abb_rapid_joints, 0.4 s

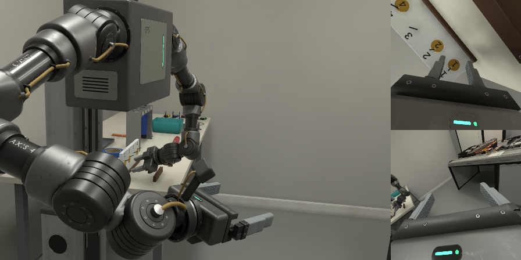R joints -21 68 7 96 -27 49 -127, 444 -436 1144, 53 84 -11, 83 -54 -14, 110. L joints 13 57 -97 86 -78 -17 -24, -121 522 862, -88 22 -42, 9 -78 -61, 50. Torso joints 931. Camera 506 -1072 1409, -22 95 -22, 97 23 5
T_ROB_R: MoveAbsJ [-21.4,67.8,7.1,96.4,-26.6,48.6,-126.5], vmax, fine, tool0;
T_ROB_R: g_MoveTo 110.0;
T_ROB_L: MoveAbsJ [12.7,57.3,-97.4,86.3,-77.6,-17.2,-23.8], vmax, fine, tool0;
T_ROB_L: g_MoveTo 50.0;
Set_torso [931.3];

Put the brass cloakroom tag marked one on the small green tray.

T_ROB_R: MoveAbsJ [-21.5,67.8,7.2,96.4,-26.6,48.6,-126.5], vmax, fine, tool0;
T_ROB_L: MoveAbsJ [12.3,57.2,-102.3,87.4,-72.8,-17.4,-22.5], vmax, fine, tool0;
T_ROB_L: g_MoveTo 44.0;
